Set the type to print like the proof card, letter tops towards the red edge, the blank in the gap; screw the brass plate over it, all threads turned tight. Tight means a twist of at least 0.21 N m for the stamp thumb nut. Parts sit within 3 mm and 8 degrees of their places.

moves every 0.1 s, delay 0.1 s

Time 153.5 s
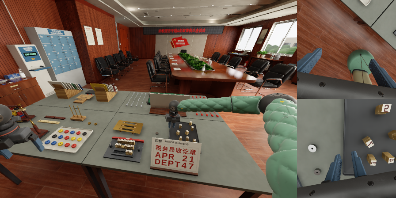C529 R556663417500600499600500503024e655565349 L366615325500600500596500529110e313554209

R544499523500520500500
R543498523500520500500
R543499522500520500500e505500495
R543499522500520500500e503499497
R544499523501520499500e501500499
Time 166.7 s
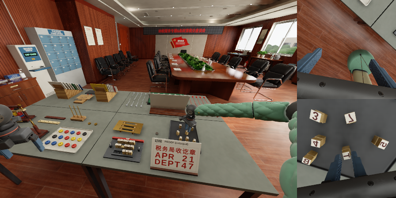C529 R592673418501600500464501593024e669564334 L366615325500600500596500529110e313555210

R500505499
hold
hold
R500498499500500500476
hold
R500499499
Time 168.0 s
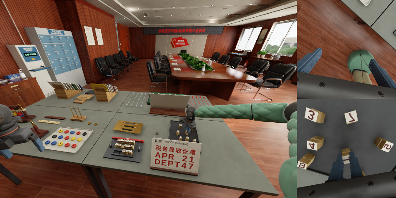C529 R592677418500600500464500593015e669565334 L366615325500600500596500529110e313555210

R498463498e502489499
R485463494500502500500
R471469489500503499500
R458480485500504499500
R451490482500505500500
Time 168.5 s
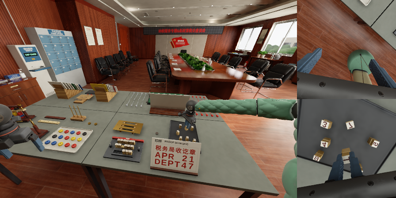C529 R587660416500600501466500594015e671560332 L366615325500600500596500529110e313555210

R448496481499505500500e478498526
R447498482500505500500e473497530
R448498483500506500500e472499530
R446499483500506501500e467500532
R447498485500505501500
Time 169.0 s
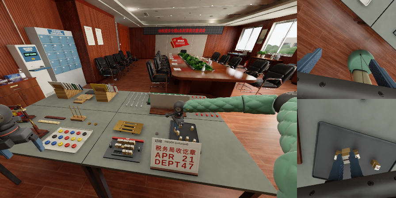C529 R560659407501600500475500597015e661560343 L366616325500600500596500529110e313555210

R448498486500505501500
R447499486500506500500
R447499487500506500500e458501532
R447499487500505500500e457501531
R447499487500505501500e455503529
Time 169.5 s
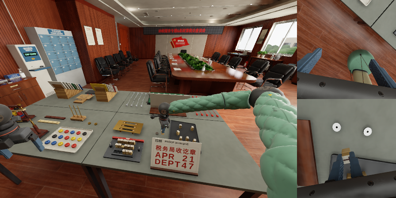C529 R532658400501600500485500599015e643559358 L366615325500600500596500529110e313554209

R449500486500505501500e455505527
R447498486500505501500e451503526
R449498486500506500500
R449499484500506500500
R449499481500505501500
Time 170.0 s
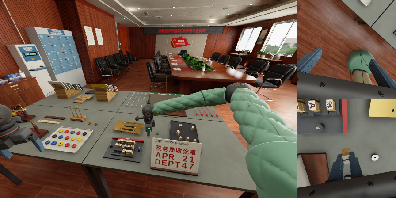C529 R504658393500600500495500600015e621560371 L366616325500600500596500529110e314555209

R450499480501505501500e450505518
R452498478501506500500
R453498476500505500500
R454499473500505501500
R456501472500505501500
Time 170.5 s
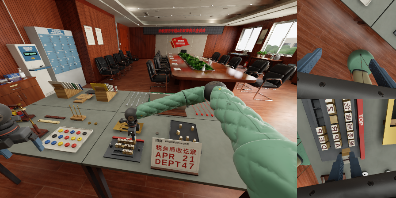C529 R477658382501600500505500600015e597561380 L366615325500600500596500529110e314554209

R459504473500505500500e451508508
R466508477500504500500
R478509484500503501500
R490509491
R498505497
